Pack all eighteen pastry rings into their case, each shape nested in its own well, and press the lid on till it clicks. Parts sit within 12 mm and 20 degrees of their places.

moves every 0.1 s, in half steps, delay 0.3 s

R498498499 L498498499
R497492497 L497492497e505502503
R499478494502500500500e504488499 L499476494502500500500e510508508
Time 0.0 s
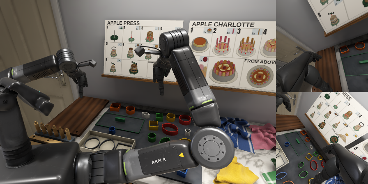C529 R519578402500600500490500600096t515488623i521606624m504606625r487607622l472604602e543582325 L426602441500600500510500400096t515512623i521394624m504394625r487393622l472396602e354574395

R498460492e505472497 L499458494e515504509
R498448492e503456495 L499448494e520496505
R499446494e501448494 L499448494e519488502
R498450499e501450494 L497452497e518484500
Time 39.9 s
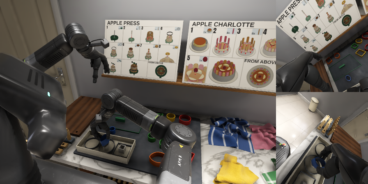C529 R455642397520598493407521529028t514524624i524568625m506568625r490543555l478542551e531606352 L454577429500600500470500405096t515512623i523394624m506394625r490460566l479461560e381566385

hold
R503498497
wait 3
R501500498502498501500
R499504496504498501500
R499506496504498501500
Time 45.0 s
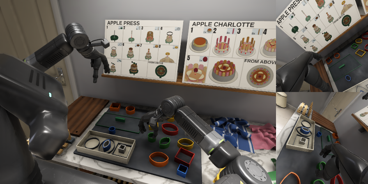C529 R514639399500600501429499570047t515516624i524578625m506578625r490540566l478539559e572611317 L455577429500600500470500405096t515512623i523394624m506394625r490460566l479461560e381566385

R529518499500508500500
R512516499
R504512499
R500506498
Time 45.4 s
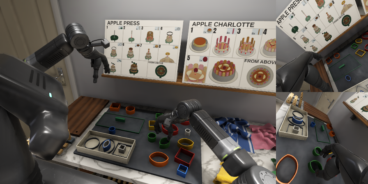C529 R527642399499600500437500578047t515516624i524578625m506578625r490540566l478539559e575611313 L455577429500600500470500405096t515512623i523394624m506394625r490460566l479461560e381566385

R498502499
hold
hold
hold
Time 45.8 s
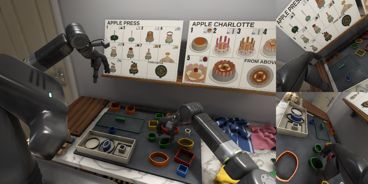C529 R529646399499600500439500579047t515516624i524578625m506578625r490540566l478539559e575613312 L455577429500600500470500405096t515512623i523394624m506394625r490460566l479461560e381566385

hold
hold
R498498500
hold
R498498499
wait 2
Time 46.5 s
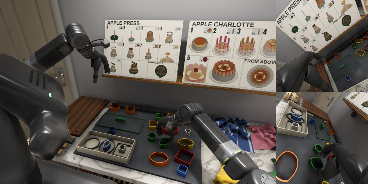C529 R529646400499600500438500579047t515516624i524578625m506578625r490540566l478539559e575613312 L455577429500600500470500405096t515512623i523394624m506394625r490460566l479461560e381566385

R498510499501502498500
R498522499
R500526498500502500500
R500520498
R500514498
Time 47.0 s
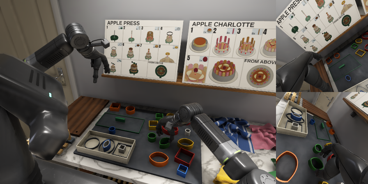C529 R529648400500600500439500579047t515516624i524578625m506578625r490540566l478539559e575614311 L455577429500600500470500405096t515512623i523394624m506394625r490460566l479461560e381566385

R498506499
hold
hold
hold
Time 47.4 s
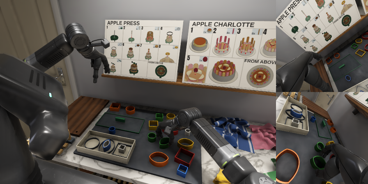C529 R529652400500600500440500580047t515516624i524578625m506578625r490540566l478539559e575615311 L455577429500600500470500405096t515512623i523394624m506394625r490460566l479461560e381566385

R500498498t500505500i500495500m500495500
hold
R500500498t500505500i500495500m500495500
Rt500500501i500495500m500499500
Rt500499500i499500500
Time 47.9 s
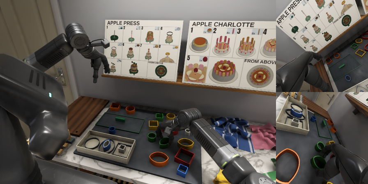C529 R529652400500600500440500580042t515518624i524576625m506575625r490540566l478539559e575615311 L455577429500600500470500405096t515512623i523394624m506394625r490460566l479461560e381566385

R500496498t501507499i500498500m500497500
R500482498t501515497i499496499m500494498r500500497l501500497
R498466499t501518496i500493498m500492497
R493450498i499492498r500500497
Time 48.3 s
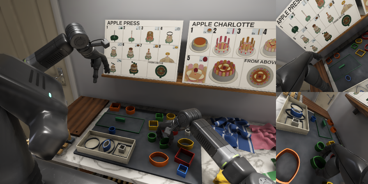C529 R529652400500600500440500580040t515518625i523573625m506573625r490540566l478539559e575615311 L455577429500600500470500405096t515512623i523394624m506394625r490460566l479461560e381566385

R487442497500496498500t501517497i499491499m500491498r500500497l501501498e500472516
R467446498498492499500i499491499l501501498e493472529
R444458497495486497500r500500497l500501498
R417472498495480495500t501517496r500501497l500500498
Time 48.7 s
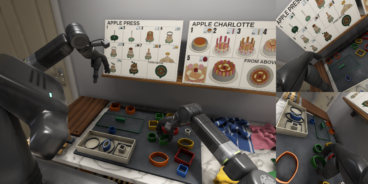C529 R528643399501600500439500579036t515521624i524572625m506572625r490540562l479539556e575611312 L455577429500600500470500405096t515512623i523394624m506394625r490460566l479461560e381566385

R400482496495476495500
R392488496494474493500r500501498l500501498
R392492496494476493500
R391494494494476493500
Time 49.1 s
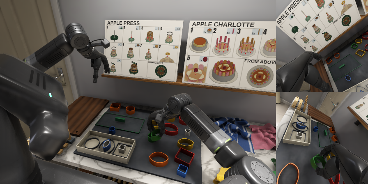C529 R515637399503600497430504572036t515521624i524572626m506572625r490541559l479540553e572609319 L455577429500600500470500405096t515512623i523394624m506394625r490460566l479461560e381566385

R391496494494474493500r500501499l500501499
R391498494496474493500e434486559
R393502493497474495500
R393506493497474495500r500501499
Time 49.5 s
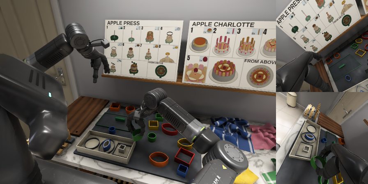C529 R492636398509599494419511557036t515521624i524572626m506572625r490541557l478541552e561608333 L455577429500600500470500405096t515512623i523394624m506394625r490460566l479461560e381566385

R396508495496476493500
R408508496498478492500
R429510495501482494500
R453512495500488498500
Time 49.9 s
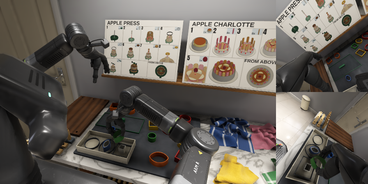C529 R467638397516598493409518538036t515521624i524572626m506572625r490543556l478542551e541605348 L455577429500600500470500405096t515512623i523394624m506394625r490460566l479461560e381566385

R474512496500494500500
R491510496
R499508496
hold
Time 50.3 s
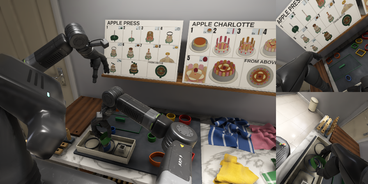C529 R455640397520598494407521529036t515521624i524572626m506572625r490543556l478542551e531605352 L454577429500600500470500405096t515512623i523394624m506394625r490460566l479461560e381566385

R501500498
R501498498
hold
hold
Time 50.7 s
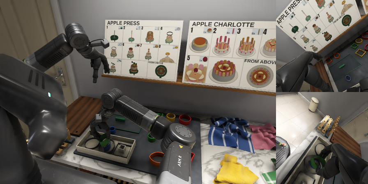C529 R455642397520598494407521529036t515521624i524572626m506572625r490543556l478542551e530606352 L454577429500600500470500405096t515512623i523394624m506394625r490460566l479461560e381566385

hold
hold
R503498497
R505498497
hold
R501498498
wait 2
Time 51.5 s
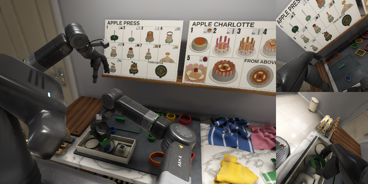C529 R456642397520598494407521529036t515521624i524572626m506572625r490543556l478542551e531606352 L454577430500600500470500405096t515512623i523394624m506394625r490460566l479461560e381566385

R501502498500498502500
R501508496
R501510496
R501508498
R505504497
R509502496500500502500
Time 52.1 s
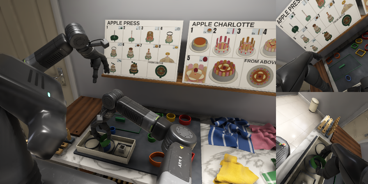C529 R455643397519598494406520528036t515521624i524572626m506572625r490543556l478542551e531608351 L455577430500600500470500405096t515512623i523394624m506394625r490460566l479461560e381566385

R511502495503500512500
R511502495507500519500
R511506495508500523500e539528476
R509508496508500525500
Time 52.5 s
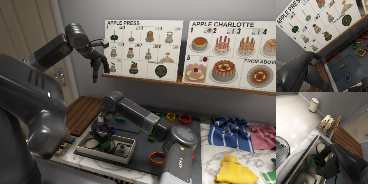C529 R456644396519598494406520528036t515521624i524572626m506572625r490543556l478542551e532608351 L454577430500600500470500405096t515512623i523394624m506394625r490460566l479461560e381566385

R507510494505500519500
R503508495502500510500
R500508498
R500510498
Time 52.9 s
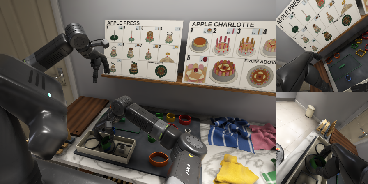C529 R458646396503600499404503529036t515521624i524572626m506572625r490543556l478542551e540614346 L455577429500600500470500405096t515512623i523394624m506394625r490460566l479461560e381566385

R500512498
R501510498
R501510498
R501508498
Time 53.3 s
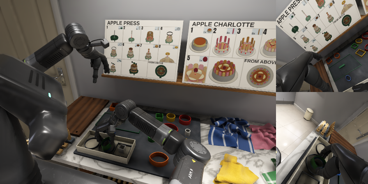C529 R457649396499600500404499529036t515521624i524572626m506572625r490543556l478542551e541618344 L455577429500600500470500405096t515512623i523394624m506394625r490460566l479461560e381566385

R500504498
hold
hold
R501500498t501513497i499494498m500493498
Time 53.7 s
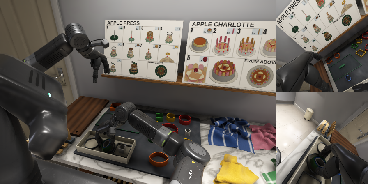C529 R457651396499600500404499529036t515521624i524572626m506572625r490543556l478542551e541619344 L455577429500600500470500405096t515512623i523394624m506394625r490460566l479461560e381566385

Rt500504499i500498499m500498499
R501502498t500499500i500501500m500501500
Rt500499500i500501500m500501500
Rt500499500i500502500m500502500
R501498498t500498500i500503500m500503500
R501486498t500495500i500506500m500506500r500499501l500499501
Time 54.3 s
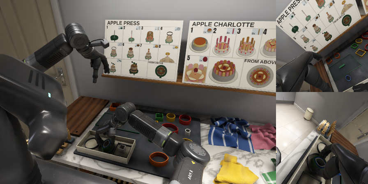C529 R457651396499600500404499529039t515519624i524573625m506573625r490543556l478542551e541619344 L455577429500600500470500405096t515512623i523394624m506394625r490460566l479461560e381566385

R501472498t500493500i500507500m500507500r500497503l500500503
R504460499t500495500r500498506l500499504
R508454498500504500500r500499504l501497504
R526458498500512500500r500500503l501498504
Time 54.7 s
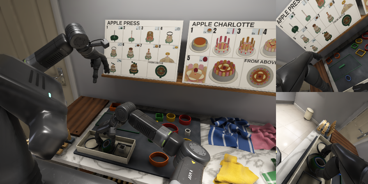C529 R458649396499600500404499529050t515514624i524579625m506579625r490541557l478541552e541618344 L455577430500600500470500405096t515512623i523394624m506394625r490460566l479461560e381566385

R549466498500520500500r500500502l501499504
R574476498500528500500r500500502
R588484499500536500500r500500502
R597490499500538500500r500500502l500500501
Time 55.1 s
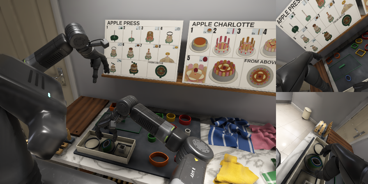C529 R463641396499600500407499537055t515512624i524581625m506582625r490540562l479539558e545614343 L454577430500600500470500405096t515512623i523394624m506394625r490460566l479461560e381566385

R595490499500538500500r500500502e562488452
R595490499500538500500
R593490500500538498500
R592494498498538499500
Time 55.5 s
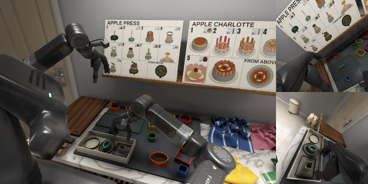C529 R483639396499600501420499560055t515512624i524581625m506582625r490540565l479539559e559613333 L455577429500600500470500405096t515512623i523394624m506394625r490460566l479461560e381567385

R593496500500538500500
R593496500500538500500
R595498499500540498500
R593502500500540498500
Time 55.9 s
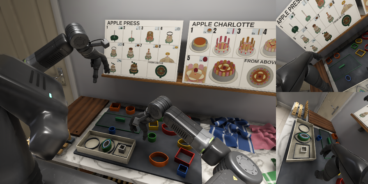C529 R500638397499600500437499578055t515512624i524581625m506582625r490540566l479539560e567611325 L455577429500600500470500405096t515512623i523394624m506394625r490460566l479461560e381567385

R593504500500538500500
R593504500500538500500
R593504500500538498500
R590506498500538498500e518488465
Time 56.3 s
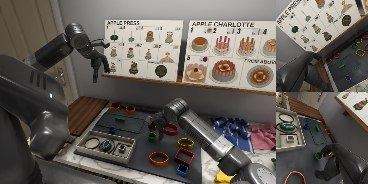C529 R520638397500600500462499593055t515512624i524581625m506582625r490540566l479539560e574610315 L455577429500600500470500405096t515512623i523394624m506394625r490460566l479461560e381567385

R590508498500538500500
R582510500500534500500
R566514500500528498500
R545514499500520498500
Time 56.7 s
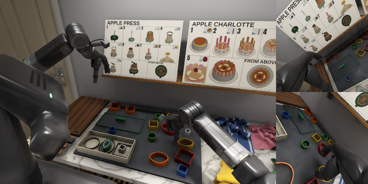C529 R543640397500600500493500600055t515512624i524581625m506582625r490540566l479539560e580608304 L455577429500600500470500405096t515512623i523394624m506394625r490460566l479461560e381566385

R526516498500512500500
R512516499
R502512500
R498506499500500498500
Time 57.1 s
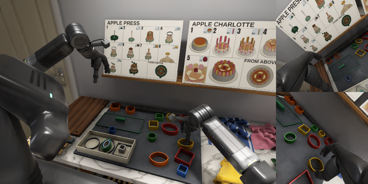C529 R553643397500600500508500600055t515512624i524581625m506582625r490540566l479539560e580609301 L455577429500600500470500405096t515512623i523394624m506394625r490460566l479461560e381566385

hold
hold
R498498499
hold
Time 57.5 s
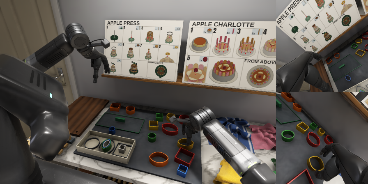C529 R554646397500600500510500600055t515512624i524581625m506582625r490540566l479539560e581610300 L455577429500600500470500405096t515512623i523394624m506394625r490460566l479461560e381566385

hold
hold
hold
R496496499
R494496499
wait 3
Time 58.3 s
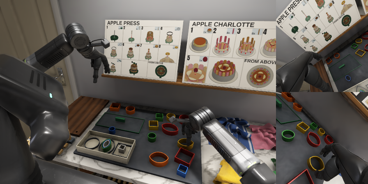C529 R554646397500600500510500600055t515512624i524581625m506582625r490540566l479539560e580610301 L455577429500600500470500405096t515512623i523394624m506394625r490460566l479461560e381566385

R500510498
R500522498500502500500
R500526498
R498522499
R498514499
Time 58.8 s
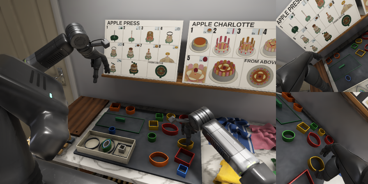C529 R554647397500600500510500600055t515512624i524581625m506582625r490540566l479539560e580610301 L455577429500600500470500405096t515512623i523394624m506394625r490460566l479461560e381566385

R498506499
hold
hold
hold
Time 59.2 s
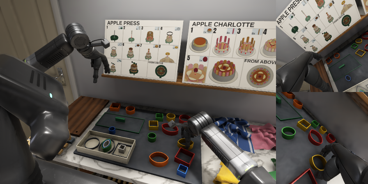C529 R554652397500600499510501599055t515512624i524581625m506582625r490540566l479539560e580612300 L455577429500600500470500405096t515512623i523394624m506394625r490460566l479461560e381566385

Rt500505500i500495500m500495500
R498500499
Rt500505500i500495500m500495500
R500500498t500499500i500495500m500499500
Rt500502500i500499500m500499500
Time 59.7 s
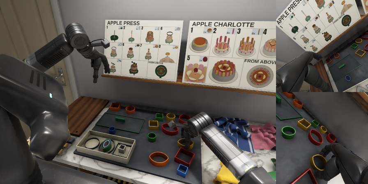C529 R554652397500600500510500599050t515514624i524579625m506579625r490540566l479539560e580612300 L455577429500600500470500405096t515512623i523394624m506394625r490460566l479461560e381566385

R500496498t501510499i499497500m500496499r500500499l500500498
R498482499t501518497i499495499m500493498r500500497
R498464499t501518497i499493499m500492498l501500497
R496448499t501518497i499490499m500490498r500500497
R489442499500498500500t501517497r500500497l501501497
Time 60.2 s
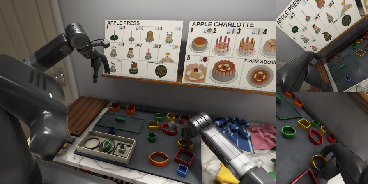C529 R554651397500600499511501599045t515517624i524577625m506577625r490540564l479539558e580612300 L455577429500600500470500405096t515512623i523394624m506394625r490460566l479461560e381566385

R471446501500490500500
R452458499498480500500r500500497l500500498e496482524
R432472500496472499500l500500498
R418482500496468499500r500501497l500500498
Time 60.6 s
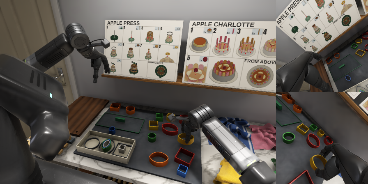C529 R551641397500600500508500600044t515517624i524576626m506576625r491540561l479540555e580609302 L455577429500600500470500405096t515512623i523394624m506394625r490460566l479461560e381566385

R409488500494466499500
R409488498494464499500l500501498
R409490498496464499500r499501499
R411490499496466499500
